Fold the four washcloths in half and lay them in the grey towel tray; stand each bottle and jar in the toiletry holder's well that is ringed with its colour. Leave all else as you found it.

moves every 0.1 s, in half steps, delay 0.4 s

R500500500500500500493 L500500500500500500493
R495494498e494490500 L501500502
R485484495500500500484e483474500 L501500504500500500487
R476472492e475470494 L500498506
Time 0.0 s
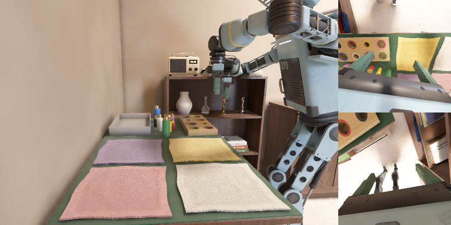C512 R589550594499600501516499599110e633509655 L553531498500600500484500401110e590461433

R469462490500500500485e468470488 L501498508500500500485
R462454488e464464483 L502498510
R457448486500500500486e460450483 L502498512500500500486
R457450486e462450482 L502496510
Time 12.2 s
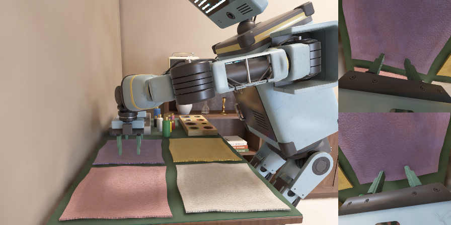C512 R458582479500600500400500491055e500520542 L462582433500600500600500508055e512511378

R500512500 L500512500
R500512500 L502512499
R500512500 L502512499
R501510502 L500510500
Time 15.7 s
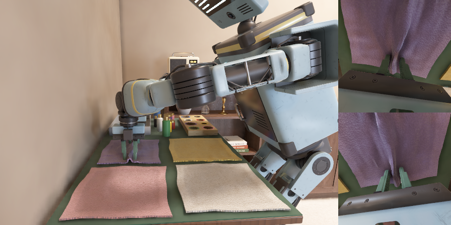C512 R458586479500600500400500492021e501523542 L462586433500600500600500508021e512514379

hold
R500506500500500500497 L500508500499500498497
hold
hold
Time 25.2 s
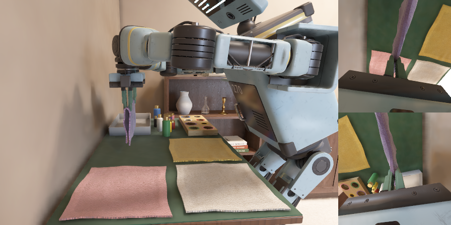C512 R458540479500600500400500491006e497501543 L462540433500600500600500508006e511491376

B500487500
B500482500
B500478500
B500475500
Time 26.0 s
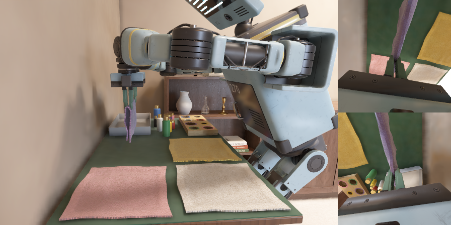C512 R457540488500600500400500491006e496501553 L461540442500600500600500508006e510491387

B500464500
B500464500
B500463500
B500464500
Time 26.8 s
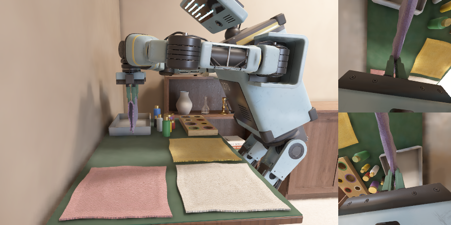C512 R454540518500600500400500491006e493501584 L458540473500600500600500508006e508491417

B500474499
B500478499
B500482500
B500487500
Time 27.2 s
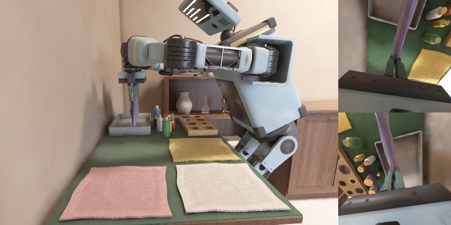C512 R453540533500600500400500491006e492501598 L457540487500600500600500508006e506491431

B500492500
B500496500
hold
hold
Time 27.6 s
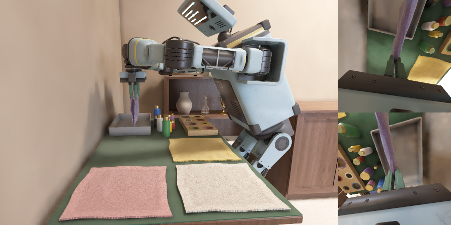C512 R452540542500600500400500491006e492501605 L456540496500600500600500508006e506491438

R495502504 L495502504
R490502508501500502500 L490502508501500502500
R486504514 L488504513499500503500
R485506516499500503500 L485506516499500503500
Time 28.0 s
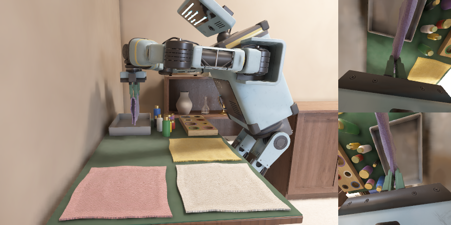C512 R452540544500600500400500491006e491501607 L456540498500600500600500508006e506491440

R481508519499500504500 L481506519499500504500
R478508521499500504500 L478508521
R477506519499500504500 L477508519499500504500
R477508519499500504500 L480508520499500504500
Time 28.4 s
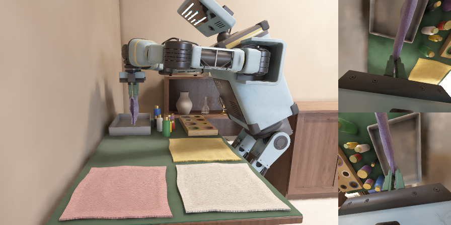C512 R450541546499600500400499491006e492501608 L454541500499600499600501508006e504492444

R478508521499500504500 L480506520499500504500
R478506521499500504500 L478506521500500506500
R478506521499500504500 L478506521
R478508521499500504500 L478508521499500504500
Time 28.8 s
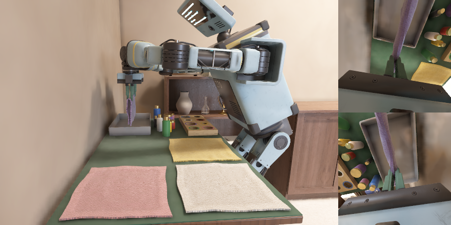C512 R445542550496600500400496491006e492502611 L449542504496600499600504508006e503492449

R478508521499500504500 L478508521499500504500
R478506521499500504500 L477506519499500504500
R477506519499500504500 L477506519499500504500
R479508518499500504500 L480506520499500504500
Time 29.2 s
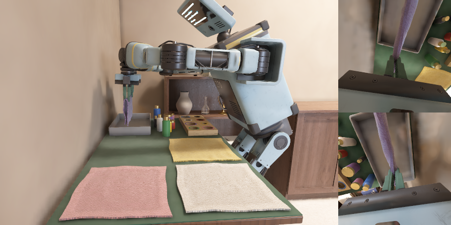C512 R441544554493600499401493491006e493503613 L444544509493600499599507508006e502493456

R480508520 L480508520500500506500
R478508521501500504500 L478506521
R478506521499500504500 L478506521499500504500
R478508521499500504500 L478506521499500504500
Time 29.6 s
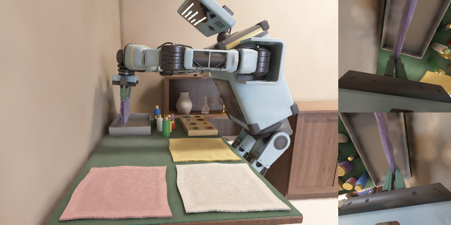C512 R436545559490599499401490491006e493503615 L439546513490600499599510508006e501493463

R478508521499500504500 L478508521499500504500
R477508519499500504500 L478508521499500504500
R478506521499500504500 L480506520500500506500
R479508518499500504500 L480506520
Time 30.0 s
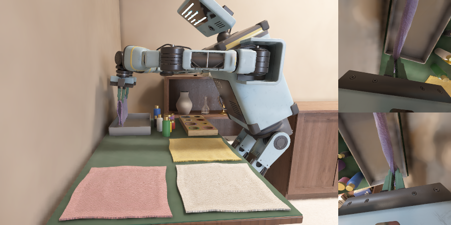C512 R431547563487599499401487491006e493504616 L435547518487599499599513508006e501494470

R484512514 L484512514499500504500
R489516510501500504500 L489518510
R493522505 L493524505
R499528503 L499526503
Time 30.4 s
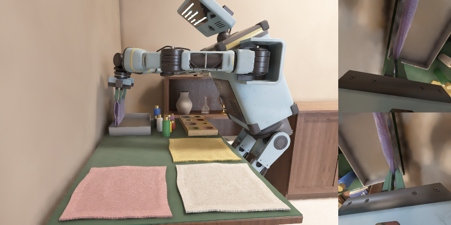C512 R426549568484599498402484491006e494504617 L430549522484599499598516508006e501495479

R507528502e503508508 L505526502
R513524502 L511524500
R518520502 L517522500
R522520503 L523518500
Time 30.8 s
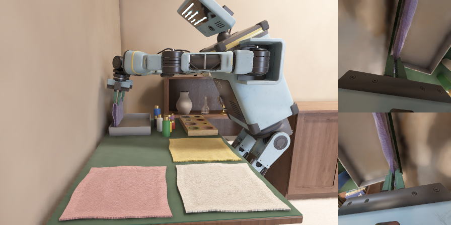C512 R424553570482598499402482491006e494507617 L428553524483598498598517508006e502498483

R526518501 L526518501
R526518501499500498500 L524518502
R524516502 L524518502
R522518503 L524518502
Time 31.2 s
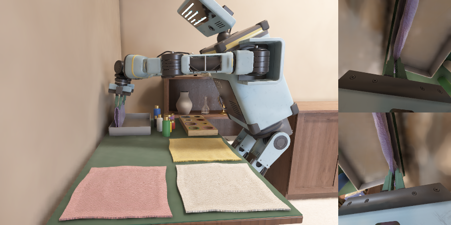C512 R427558570482598499402482491006e495509620 L431558524482598498598518508006e501500478

R520518501 L520518501
R520516501 L518516502
R516514503 L515514501
R511512502 L511510500
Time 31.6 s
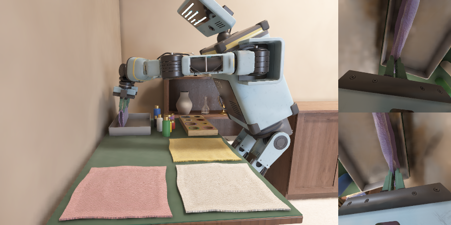C512 R432562570483598499402483491006e497511624 L436562525482598498598518508006e501502472

L506506500
L503502501
hold
hold
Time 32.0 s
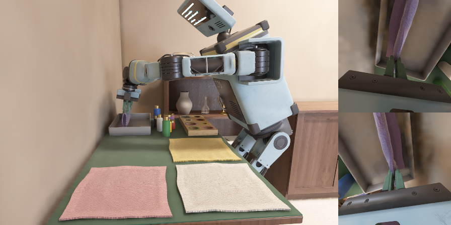C512 R436565571483598499402483492006e498513626 L440565525482598499598518508006e501503470

hold
Re499492503
Re497476503
Re496462506
Re495454504
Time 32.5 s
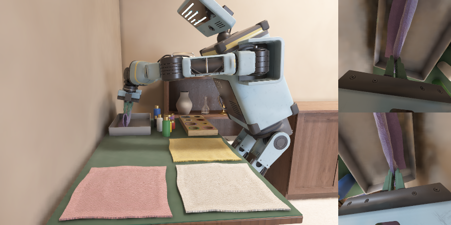C512 R436566571483599499402483491006e499513627 L440566525482598499598518508006e501503469

Re494454500
Re495452498
R501500502e497454497
Re499452496
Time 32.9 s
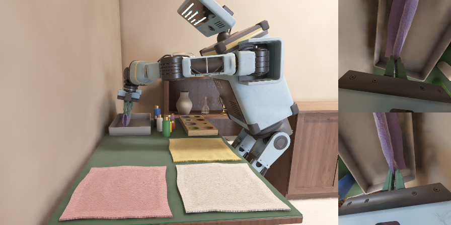C512 R437566571483599499402483491006e498506627 L440566525482598498598518508006e501504469

Re497454491
Re498452488
R499498503e497458486
Re498456484
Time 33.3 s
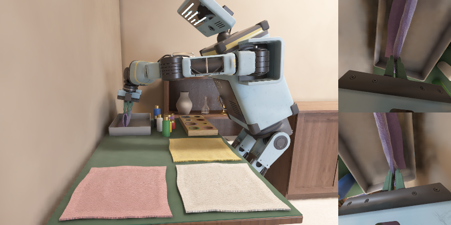C512 R437566571483598499402483491006e497496627 L440566525482598499598518508006e501503469

Re500454481
R498500501501502502500e498458477
Re500468483
R499498503
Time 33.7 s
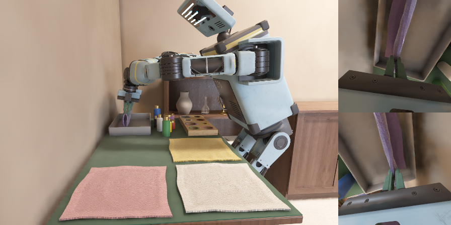C512 R437566571483599498402483491006e496486623 L440566525482598499598518508006e501503469

R501500502
hold
hold
R504504501 L504504499
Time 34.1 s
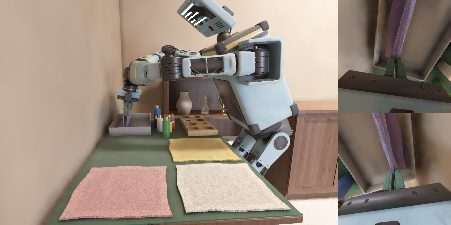C512 R436566571482598499402482492006e496480620 L440565525482598499598518508006e501503469

R509508501e502512510 L508508499
R513512502 L513512500
R518516502 L517516500
R520518503499500498500e504514516 L519518500
R522520503e502522516 L520520501499498498500
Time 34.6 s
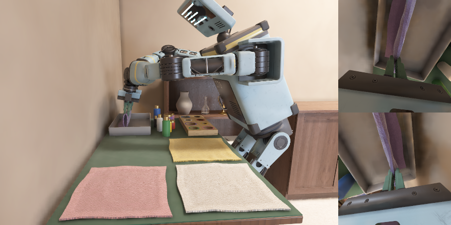C512 R437566571482598499402482492006e496481621 L441566525482598499598518508006e501504469

R522520503e505520519 L520520503
R523522505e504518516 L522522503
R520520503 L522520501
R522522503 L521522499
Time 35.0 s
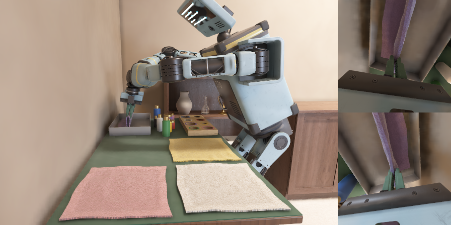C512 R441570571483599498402483492006e497483624 L445570526482598499598518508006e501506467

R522520503 L522520501
R522520503 L522520501
R520518501 L520518501500500500500
R518516502 L517516500
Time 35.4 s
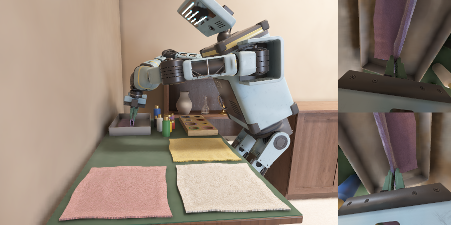C512 R446574572483599498402483492006e498486627 L449574526483599498598517509006e501508465

R514514503 L515514499
R510510503 L511510500
R507506502
L502502499
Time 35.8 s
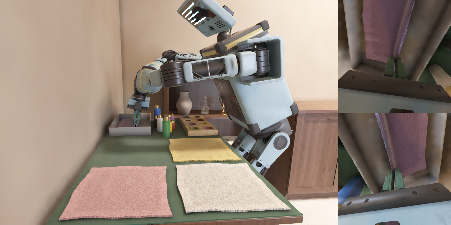C512 R450578572483598498402483492006e498488628 L454578527483599498598517509006e502510463

hold
hold
R500500500502500499510 L504500499500500500510
R503500501502498499520 L506500500500502500520
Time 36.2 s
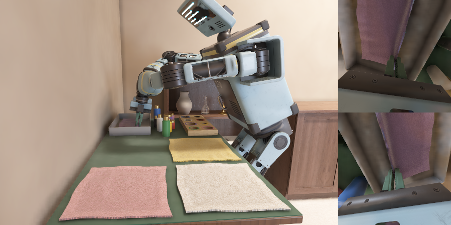C512 R452580572483598498402483492006e498488629 L456580527483599499598517509006e502511462

R507498502e503504508 L508500499
R509496501500500500505 L509498501500500500509
R506496500 L507494502
R506490498 L505490502
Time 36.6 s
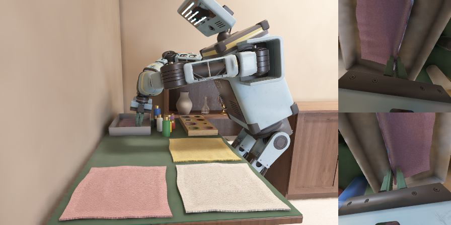C512 R452580572483599499402483491026e498488629 L456580527483599499598517508021e502511462

R506484500 L504484501
R506476500 L506476500
R504468499 L506468498
R501460496500500500505 L502462495500500500505
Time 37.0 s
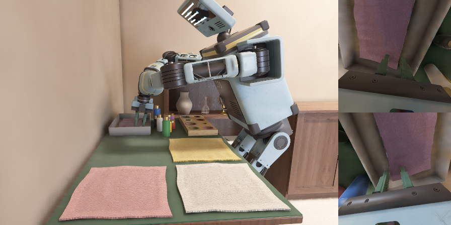C512 R454579572483599499402483491031e499488630 L458579527483599499598517508030e502510461

R498452490501500497500 L498452490501500496500
R498444484500500494505 L498444484500500494505
R498440475501500491500e496470482 L498440477501500491500
R497438469501500491504e494468472 L496438472501500491504e498484490
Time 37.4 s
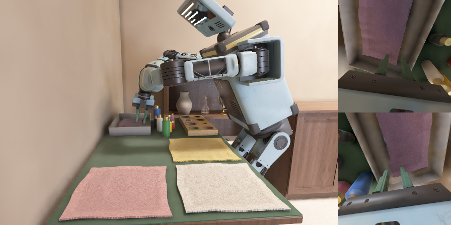C512 R455572572483599499402483491036e500485632 L459572526483598499598517508035e502507459

R497440463501500491500e493472469 L496440465501500491500e501468478
R495444462501500491504e491474463 L495444462501500491504
R496450459501500491500e491480463 L493448458501500491500
R493450456500500494504 L493450458501500491504
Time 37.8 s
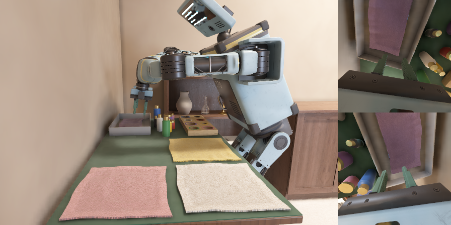C512 R454559567488599499401488491045e500479628 L458559522488599499599512508044e502501455

R493460456501500491500 L494458455499500492500
R493464456501500491500 L493464458499500492500
R495474462500500494500 L493474464500500494500
R496484472501500496500 L495484470501500496500
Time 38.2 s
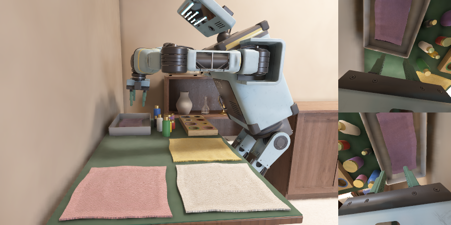C512 R453548558495600500401495491053e498474620 L457548513495600500600505508052e503494449

R498492484 L498492484
R500498494500500500503 L499498496499500498503
hold
L501500502
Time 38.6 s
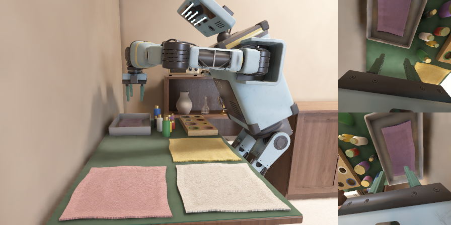C512 R452542550500600500400500491053e495473612 L456542504500600500600500508052e504492445

hold
hold
hold
hold
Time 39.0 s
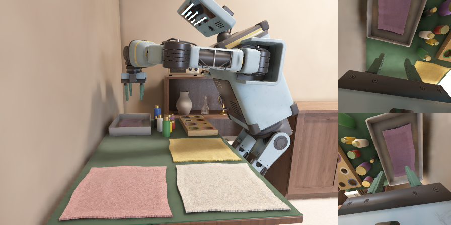C512 R452541549500600500400500491056e495473611 L456542504500600500600500508055e504492445

B500501500
B500504500
R500500500 B500508500
B500513500
B500518500
B499522501
B499525501
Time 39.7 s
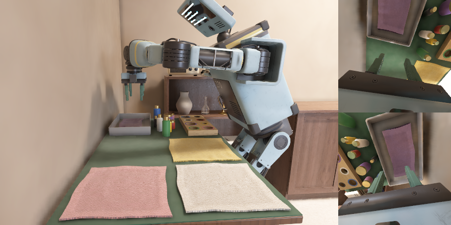C512 R452542549500600500400500491056e495473610 L456541504500600500600500508055e504492444

B500528501
B500531500
B499533500
B499535501
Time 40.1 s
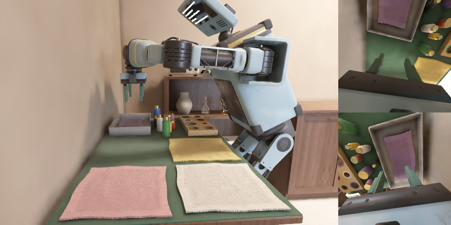C512 R453542540500600500400500491056e496473600 L457542495500600500600500508055e505492434

B500536501
B500537501
B499537500
B499538500
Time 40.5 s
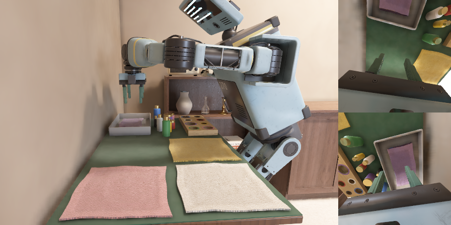C512 R454542526500600500400500491056e497473586 L458542481500600500600500509055e507492420

B499537501
B500535501
B500533501
B500531500
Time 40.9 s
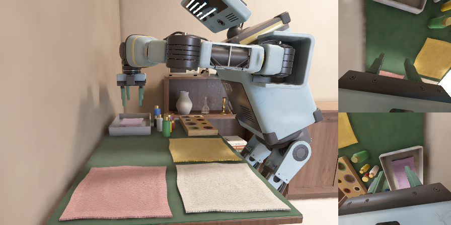C512 R456542510500600500400500490056e499473569 L460542464500600500600500509055e509492403

B499527500
B499524501
B500521501
B500517500
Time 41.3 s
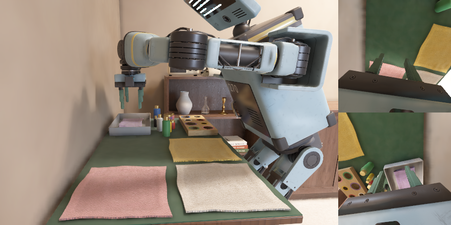C512 R457542494500600500400500490056e500473554 L461542448500600500600500509055e510492388

B500513500
B500509500
hold
hold
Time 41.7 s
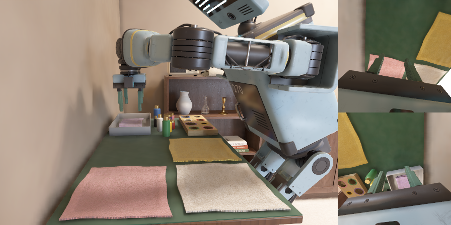C512 R458541484500600501400500490056e501473545 L463541438500600500600500509055e511492379

B500501500
hold
B500503500
B500504500
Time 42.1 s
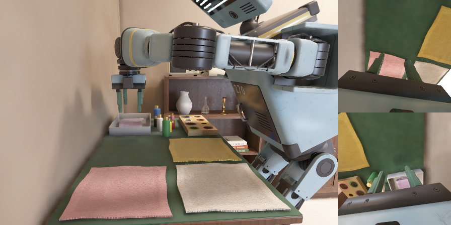C512 R459541480500600501400500490056e501473543 L463541435500600500600500509055e512492377

B500505500
B500506500
B499507501
B499507501
